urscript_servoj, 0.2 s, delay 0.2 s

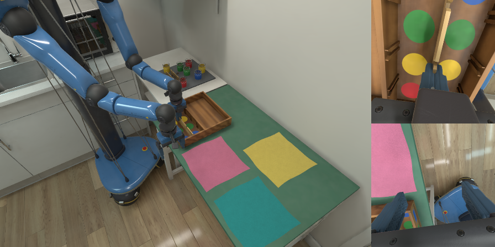R joints -7 35 60 0 -95 -143, 636 -151 162, 0 0 -100, -50 -87 0, 94. L joints -12 10 79 0 -89 -19, 488 133 52, 0 0 -100, -51 -86 0, 4. Torso joints 774. Base. Camera 1019 -601 920, -39 58 -71, 87 49 -7
servoj([-0.1161, 0.6173, 1.0429, -0.0012, -1.6614, -2.5034]) # right
rq_move(0) # right
servoj([-0.2011, 0.1749, 1.3817, -0.0020, -1.5564, -0.3386]) # left
rq_move(245) # left
set_torso([0.774])
set_base([0.000, 0.000, 0.0000])

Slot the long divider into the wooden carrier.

servoj([-0.2005, 0.1792, 1.3371, -0.0019, -1.5150, -0.3390]) # left
rq_move(254) # left
set_base([0.000, 0.000, -0.0004])
